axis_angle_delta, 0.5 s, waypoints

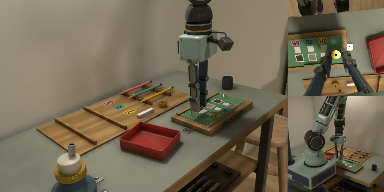R 360 68 70, -1 0 -100, -17 99 0, 26. Base. Camera -62 663 396, 67 -63 -39, -70 -71 -6

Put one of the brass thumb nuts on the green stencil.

position: 1.0 0.2 -0.1; rotation: -0.25 -0.19 -0.95 0.1; gripper: 1.4
base: 0.0 0.0 0.0
